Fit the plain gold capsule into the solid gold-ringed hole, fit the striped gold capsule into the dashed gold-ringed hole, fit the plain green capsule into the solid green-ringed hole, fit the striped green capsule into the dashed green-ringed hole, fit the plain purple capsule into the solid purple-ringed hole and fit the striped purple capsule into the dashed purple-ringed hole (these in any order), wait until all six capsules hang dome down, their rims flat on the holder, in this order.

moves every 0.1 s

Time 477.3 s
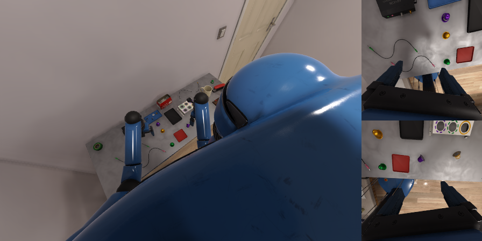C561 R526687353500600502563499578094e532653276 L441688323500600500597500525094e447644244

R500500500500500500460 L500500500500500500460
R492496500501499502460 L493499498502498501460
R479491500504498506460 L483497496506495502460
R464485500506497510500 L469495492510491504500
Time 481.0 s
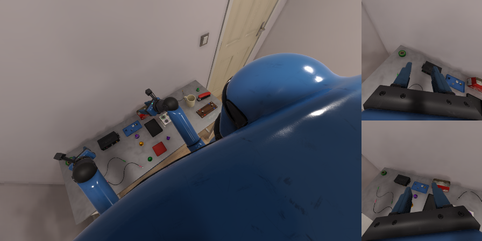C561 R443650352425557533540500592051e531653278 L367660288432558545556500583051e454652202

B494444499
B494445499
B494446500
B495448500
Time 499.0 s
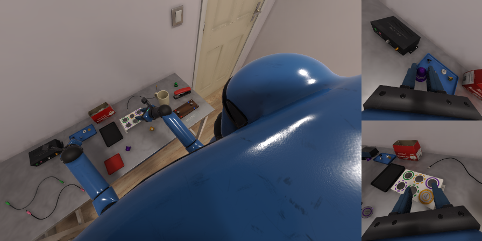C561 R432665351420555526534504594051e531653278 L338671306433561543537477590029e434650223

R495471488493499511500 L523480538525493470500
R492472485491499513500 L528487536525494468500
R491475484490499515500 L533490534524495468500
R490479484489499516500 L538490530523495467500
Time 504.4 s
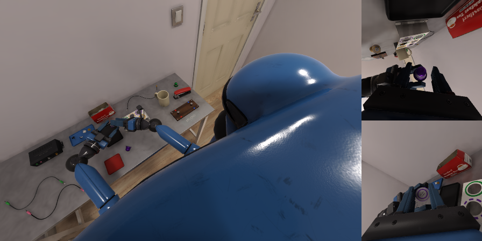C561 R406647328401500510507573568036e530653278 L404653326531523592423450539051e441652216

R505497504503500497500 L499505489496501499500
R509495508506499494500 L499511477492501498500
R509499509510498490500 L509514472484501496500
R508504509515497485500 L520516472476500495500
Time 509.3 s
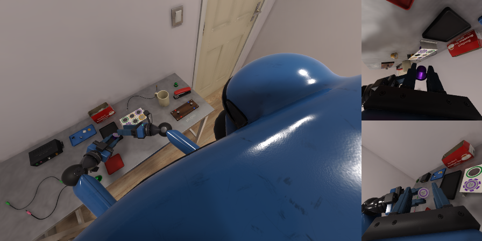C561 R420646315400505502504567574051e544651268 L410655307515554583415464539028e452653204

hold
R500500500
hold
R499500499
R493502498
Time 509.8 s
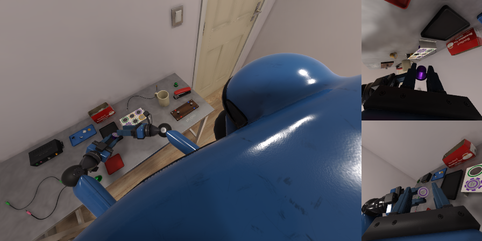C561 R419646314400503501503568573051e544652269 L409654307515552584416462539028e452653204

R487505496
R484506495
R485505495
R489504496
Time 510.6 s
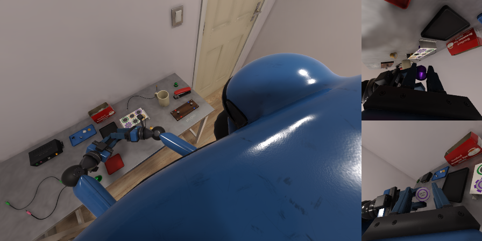C561 R411649311400503501503568573051e540652272 L409654307515552584416462539028e452653204

hold
R501500500500500500483
hold
R500500500
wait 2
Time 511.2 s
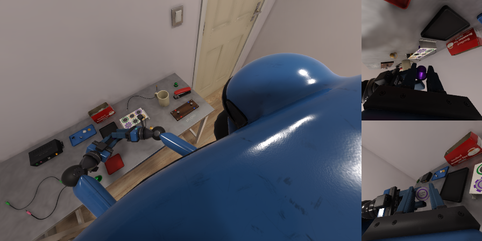C561 R411649311400503501503568573036e540652272 L409655307515552584416462539028e452653204

hold
R500500500500500500497 L500500500
hold
hold
L500500500500500500523
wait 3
R500499500
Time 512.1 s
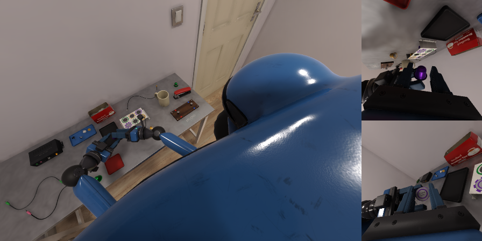C561 R411649311400503501503568573036e540652272 L409655307515552584416462539051e452653204

hold
hold
hold
R504495508503500498500 L498500496
R507491519507500496500 L495501492500500501500
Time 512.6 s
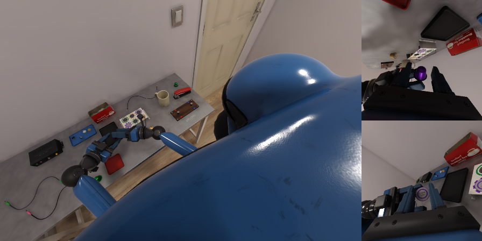C561 R411649313400504501504567574036e539652272 L409655307515552584416462539051e453653204

R505494533514501490500 L491501488500500503500
R503502545521502484500 L486500485499500505500
R503509553523504480500 L481498486498499509500
R506516556521506478500 L479495489497499512500
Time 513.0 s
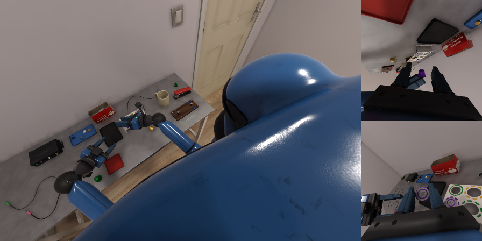C561 R413649331403524508518542589036e531653277 L403655301510554583419456539051e453652204

R511518556518507478500 L481493494497499514500
R516519553516508478500 L484492497496499513500
R519520548513509480500 L489493499497499510500
R519520541510509484500 L493495500498499507500
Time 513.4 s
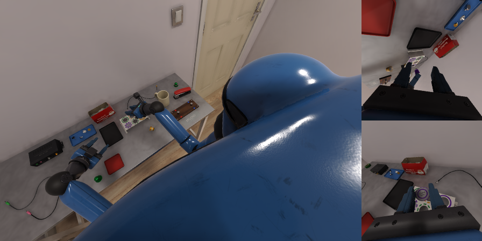C561 R420657354417549527537510592036e523652285 L396652299499559581428444540051e451653205

R514518528506507489500 L497497500
R508515515503504493500
R503509506
R501503501
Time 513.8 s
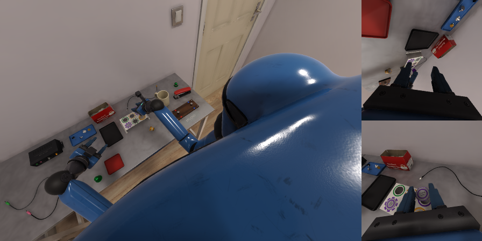C561 R424664363425556536543500590036e522651287 L395651299497560580430442541051e451653206

hold
hold
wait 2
R500506500
R499513500501500500500
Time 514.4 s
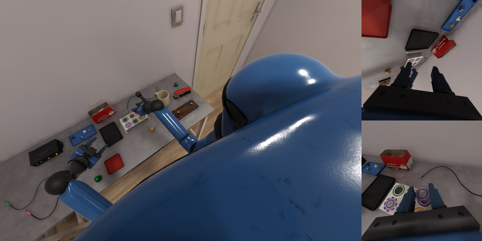C561 R424665363426556536544500590036e522651286 L395651299497560580430442541051e451653206

R499516500
R500516499
R500512499
R500508500
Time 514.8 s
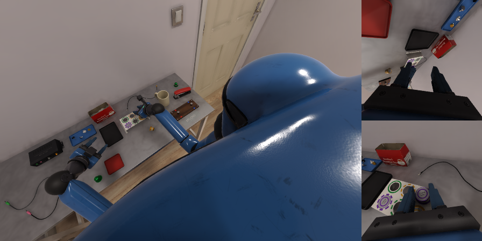C561 R424671363426556536544499590036e523652285 L395651299497560580429442541051e451653206

hold
hold
hold
hold
R500500500500500500515
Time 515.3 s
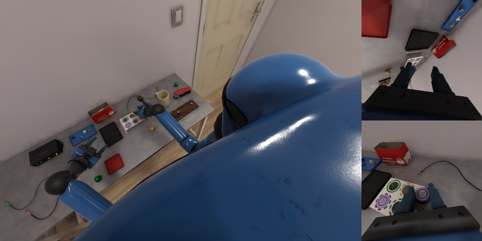C561 R424672363426556536544499590036e523652285 L395651299497560580430442541051e451653206

hold
hold
hold
hold
hold
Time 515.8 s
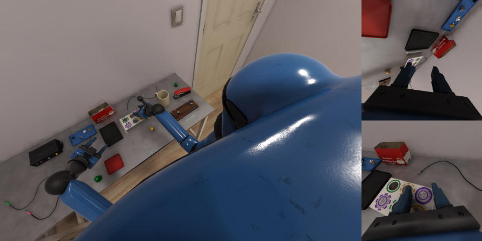C561 R424673363426556536544499590051e523652285 L395651299497560580430442541051e451653206

R500489494500499500500 L495498497500498500500
R497478486500497500500 L488496492500496500500
R489475470500492500500 L482495488500494500500
R480477456499487500500 L479494485500493500500
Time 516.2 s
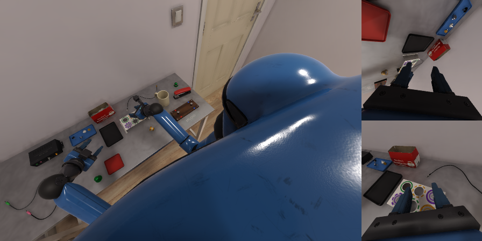C561 R422665356423556532538499592051e523652284 L390650296493560580427442537051e451653206

R476483449499485500500 L477493484500493500500
R474489447500484500500 L477492483500493500500
R474493445500484500500 L477493483500492500500
R475496444500484500500 L478494483500492500500
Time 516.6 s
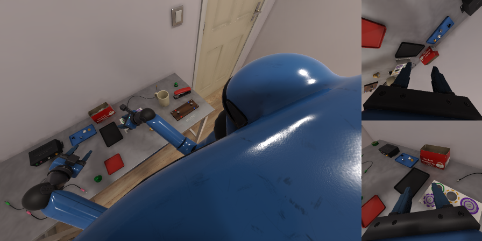C561 R409659330418556511513500599051e522652283 L379646288483560578423442527051e449653207

R476498443500484500500 L478493483500492501500
R478500443499484500500 L478493482500492501500
R479502443499484500500 L479493481500493500500
R480503443500484500500 L479493482500493500500
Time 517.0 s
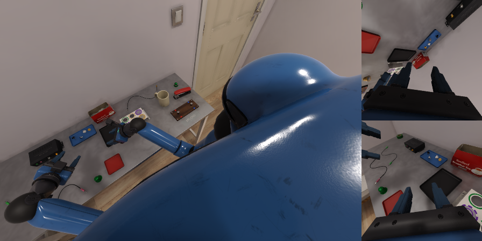C561 R400660305418557492490500599051e519651282 L370643279474559576421442518051e447653208

R481504443500484501500 L480494483499493500500
R483506442499483501500 L483494484499493500500
R485508442499484500500 L488495487500495500500
R486509442499484500500 L492497491500497500500
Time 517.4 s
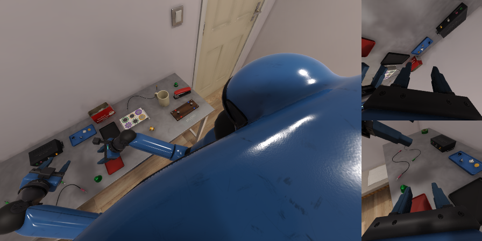C561 R392663279422556472466500594051e514651280 L363641273468560573419442512051e444652209

R488511446500485501500 L496499496500498500500
R490513453500487501500
R494515467499491500500 L500500500
R497513481499494500500
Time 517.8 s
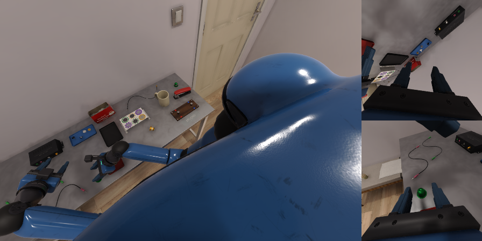C561 R389669262428556459451500587051e510650279 L362641273467560573419442511051e444652209

R499507492
R500502498
hold
R500500500
R499501499
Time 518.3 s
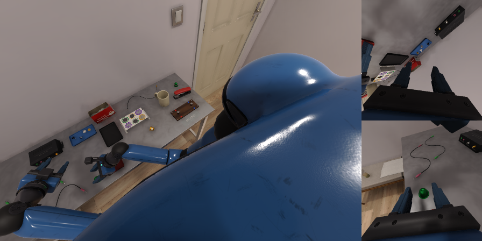C561 R388670260428555458450500586051e509650278 L362641273467560573419442511051e444652209

R496508497500500501500
R494516495
R493520494
R492519494
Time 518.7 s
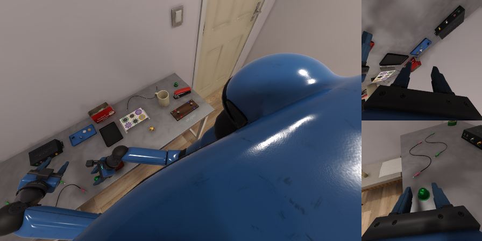C561 R386677258428555458449500586051e508649278 L362641273467560573419442511051e444652209

R494515496
R496510497
hold
R500501500
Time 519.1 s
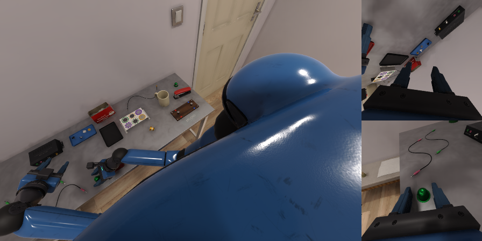C561 R384681257428555458449500586051e506649278 L362641273467560573419442511051e444652209

hold
hold
R500500500500500500475
hold
hold
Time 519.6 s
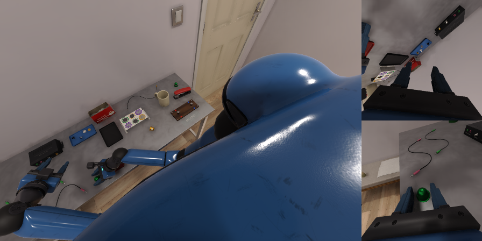C561 R384681257428555458450500586036e506649278 L362641273467560573419442511051e444652209

hold
hold
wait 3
R500487502498501501500
R500473507494503501500
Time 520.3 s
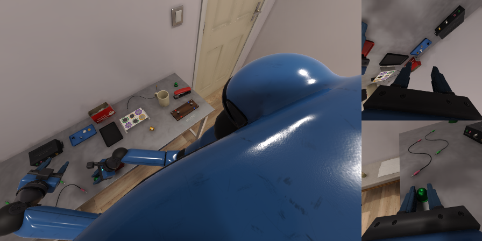C561 R384679257427554458450501587029e507649278 L362641273467560573419442511051e444652209

R500463518485506503500
R499459529475510505500
R499463536469513505500
R499470540467514506500
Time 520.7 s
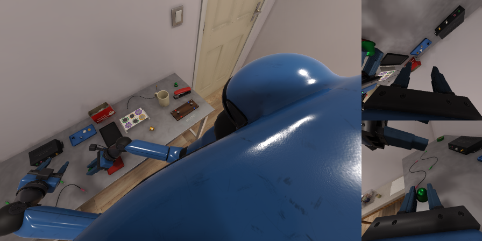C561 R384662268418535454462528588029e510650281 L362641273467560573419442511051e444652209

R499476542466515507500
R498480542466516506500 L501500501500501500500
R499484542466517506500 L507504506502505500500
R500486542467517506500 L514510513504509500500
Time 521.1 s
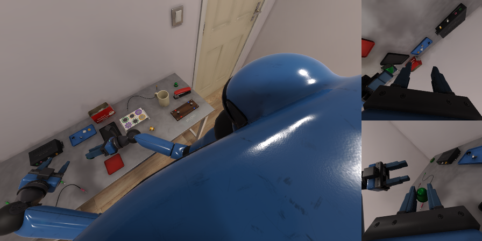C561 R383653287407505464476567571029e514651282 L364642274469559575420442513051e444652209

R500489540470515505500 L523516520506514500500
R500492535474513505500 L528518525507516500500
R500495526481510504500 L528517526507514500500
R500498517487507502500 L524514525506511499500
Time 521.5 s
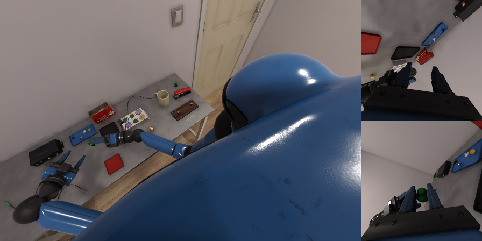C561 R383650302402488485482588544029e515651283 L374649284486551585424440524051e450653207

R500499508 L516509520503506499500
L508503513501502500500
L503501506
L501500502
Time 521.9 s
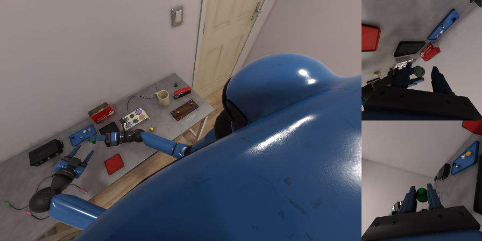C561 R383649304402486488483590539029e516651283 L379652290491549587425440526051e451653206

hold
hold
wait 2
L502502507
L504503514
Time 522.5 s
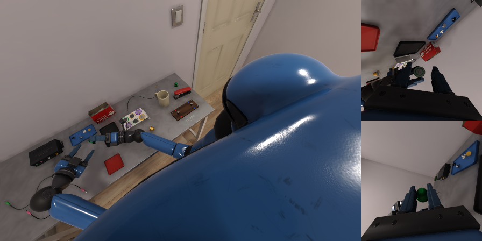C561 R383649304402486488483590540029e516651283 L379652291491549587425440526051e451653206

L505503517
L504503516
L503503513
L503501509
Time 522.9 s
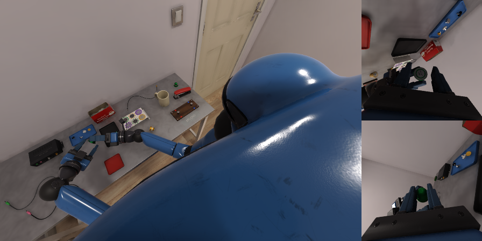C561 R383649304402486488483590540029e516651283 L381653298491549587425440526051e449653207

hold
hold
R501499500
hold
L500500500500500500483
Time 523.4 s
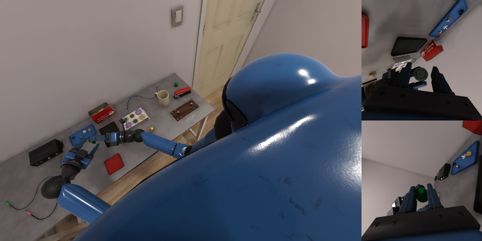C561 R383649304402486488483590540029e516651283 L381654300491549587425440526051e449653207

hold
hold
hold
hold
hold
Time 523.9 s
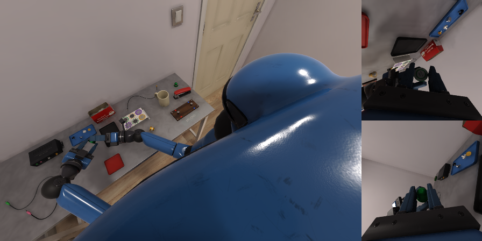C561 R383649304402486488483590540029e516651283 L381654300491549587425440526036e449653207

hold
hold
R500500500499500500522 L500500500500500500497
hold
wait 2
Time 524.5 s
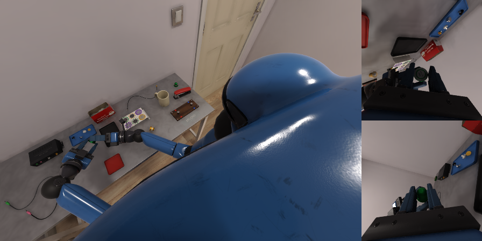C561 R383649304402486488483590539034e516651283 L381654300491549587425440526036e449653207

hold
hold
hold
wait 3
R509499505502500499500 L496506498497503506500
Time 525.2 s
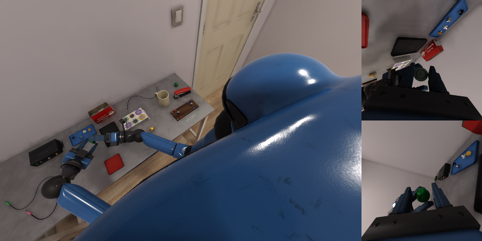C561 R384649304402486488483590539051e516651283 L381654300491549586426439527036e449653207

R520499511504500498500 L492513498494506513500
R529501515507500496500 L494517508489509520500
R535503517511499493500 L498518519486512527500
R539504517514499491500 L502516526485515530500
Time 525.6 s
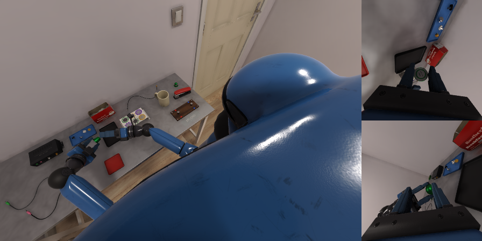C561 R397650311401497486490585551051e524652281 L379662305485560579455425549036e446653210

R540505517516499490500 L505512528485516530500
R542507516518498489500 L508508529486516530500
R544508515520498488500 L511506529487516530500
R545509515522499487500 L513503530488517530500
